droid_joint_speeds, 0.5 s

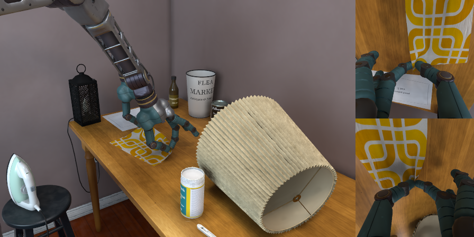R joints -37 88 -21 65 -24 22 56, 838 224 53, 39 -1 -92, 92 -1 39, 0, tips 0 -15 231, 37 125 232, 0 12 233, -37 125 232. L joints 22 64 -6 67 -13 29 -17, 845 492 71, 22 -1 -97, -97 1 -22, 0, tips 0 15 233, 37 -124 232, 0 -10 236, -37 -125 232. Torso joints 233. Camera 218 -771 662, 52 77 -38, 83 -56 0

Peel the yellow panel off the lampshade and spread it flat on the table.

[0.19, 0.16, 0.10, -0.45, 0.01, 0.23, -0.18, 1.00, 0.000, 0.000, 0.000, 0.000, 0.000, 0.000, 0.000, 0.000, 0.000, 0.000, 0.000, 0.000, -0.02, 0.29, 0.02, -0.59, 0.02, 0.37, -0.01, 1.00, 0.000, 0.000, 0.000, 0.000, 0.000, 0.000, 0.000, 0.000, 0.000, 0.000, 0.000, 0.000, 0.000]
